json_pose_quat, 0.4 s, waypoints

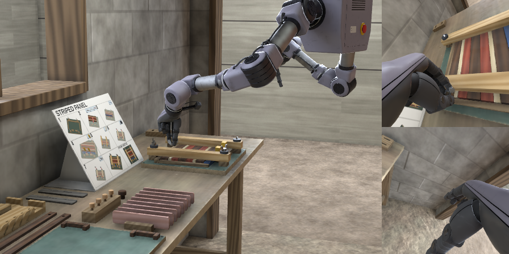R 480 -339 237, 0 0 -100, 100 0 0, 96, tips 15 -12 123, 26 105 124, 5 106 125, -16 106 122, -40 102 103. L 399 488 106, 0 0 -100, -82 57 0, 10, tips 15 -32 124, 21 -57 126, 5 -57 126, -12 -43 56, -28 -40 50. Base. Camera -971 2111 597, 61 -77 -20, -78 -62 1
{"right": {"position": [0.480, -0.339, 0.237], "rotation": [0.000, -0.707, -0.707, -0.001], "gripper": 0.096, "thumb": [0.015, -0.012, 0.123], "index": [0.026, 0.105, 0.124], "middle": [0.005, 0.106, 0.125], "ring": [-0.016, 0.106, 0.122], "little": [-0.040, 0.102, 0.103]}, "left": {"position": [0.399, 0.488, 0.106], "rotation": [0.000, 0.466, -0.885, 0.001], "gripper": 0.010, "thumb": [0.015, -0.032, 0.124], "index": [0.021, -0.057, 0.126], "middle": [0.005, -0.057, 0.126], "ring": [-0.012, -0.043, 0.056], "little": [-0.028, -0.040, 0.050]}, "base": [0.000, 0.000, 0.000]}

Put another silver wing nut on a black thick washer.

{"right": {"rotation": [0.000, -0.707, -0.707, 0.000]}, "left": {"gripper": 0.000, "thumb": [0.017, -0.044, 0.121], "index": [0.021, -0.051, 0.124], "middle": [0.005, -0.051, 0.123], "ring": [-0.012, -0.042, 0.056]}, "base": [0.000, 0.001, -0.154]}
